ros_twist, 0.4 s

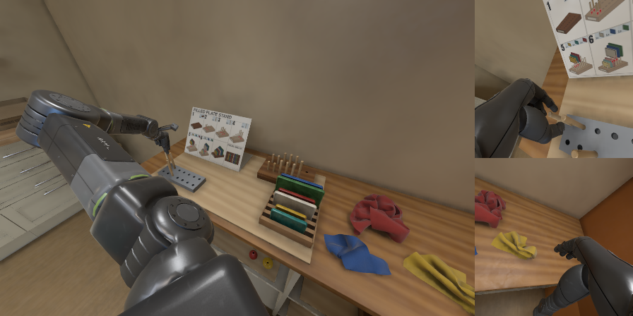R 501 -189 313, 0 0 -100, 100 0 0, 96, tips 15 -12 123, 21 106 124, 4 106 125, -13 107 122, -28 104 102. L 73 854 165, 2 5 -100, -35 -94 -6, 10, tips 15 -29 125, 15 -65 126, 6 -43 74, -10 -40 66, -21 -39 59. Base. Head 60 36. Camera 44 78 612, 40 70 -59, 86 -51 -2

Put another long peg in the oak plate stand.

right_twist: {linear: {x: 0.000, y: 0.000, z: 0.000}, angular: {x: 0.00, y: 0.00, z: 0.00}}
right_gripper: {position: 0.096}
right_thumb: {thumb_x: 0.000, thumb_y: 0.000, thumb_z: 0.000}
right_index: {index_x: 0.000, index_y: 0.000, index_z: 0.000}
right_middle: {middle_x: 0.000, middle_y: 0.000, middle_z: 0.000}
right_ring: {ring_x: 0.000, ring_y: 0.000, ring_z: 0.000}
right_little: {little_x: 0.000, little_y: 0.000, little_z: 0.000}
left_twist: {linear: {x: 0.005, y: 0.001, z: 0.000}, angular: {x: 0.00, y: 0.00, z: 0.00}}
left_gripper: {position: 0.010}
left_thumb: {thumb_x: 0.000, thumb_y: 0.000, thumb_z: 0.000}
left_index: {index_x: 0.000, index_y: 0.000, index_z: 0.000}
left_middle: {middle_x: 0.000, middle_y: 0.000, middle_z: 0.000}
left_ring: {ring_x: 0.000, ring_y: 0.000, ring_z: 0.000}
left_little: {little_x: 0.000, little_y: 0.000, little_z: 0.000}
cmd_vel: {linear: {x: 0.000, y: 0.000}, angular: {z: 0.000}}
head: {pan: 0.00, tilt: 0.00}
